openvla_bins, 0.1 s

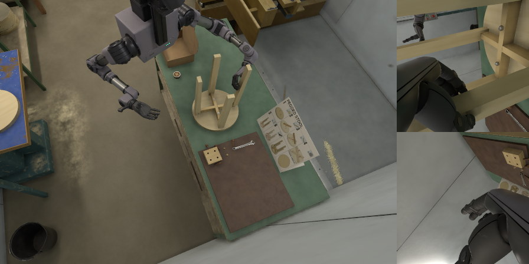R -286 -122 1309, 53 -6 -85, 65 67 36, 96, tips 15 -12 123, 26 105 124, 5 106 125, -16 106 122, -40 102 103. L 281 -298 1569, 18 98 12, 98 -19 5, 26, tips 15 -28 124, 23 -70 124, 5 -69 125, -13 -67 122, -32 -65 109. Base. Camera 2409, 5 -40 -92

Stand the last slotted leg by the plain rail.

128 128 128 128 128 128 255 128 128 128 128 128 128 128 128 128 128 128 128 128 128 128 127 130 132 128 128 128 29 128 128 128 128 128 128 128 128 128 128 128 128 128 128 128 128 128 128
